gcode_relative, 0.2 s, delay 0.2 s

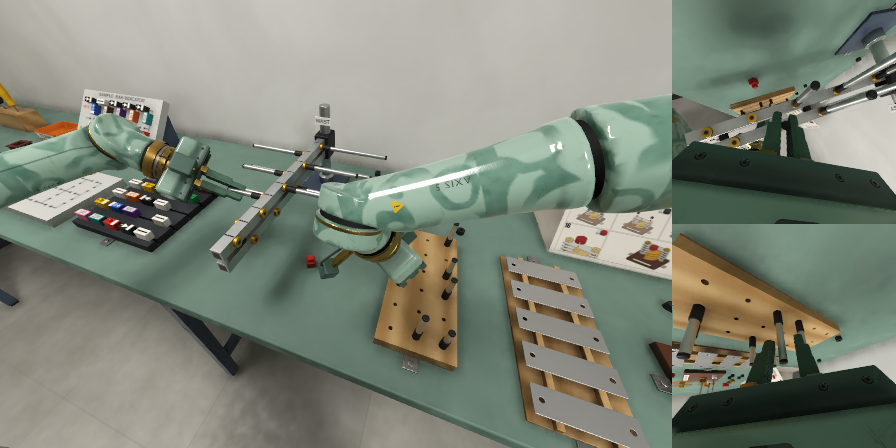R 508 -9 80, 43 -40 -81, 68 73 0, 28. L 539 334 143, 26 -83 -49, 86 -3 51, 9. Base. Head 17 43. Camera 212 28 432, 70 21 -68, 29 -96 0

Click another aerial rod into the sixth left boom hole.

T1 G91 G1 X0.0 Y-0.3 Z0.0
T2 G91 G1 X-0.2 Y5.5 Z0.1 A0.0 B0.0 C0.0 S0.0
M100 (base) 0.0 -0.4 -0.1
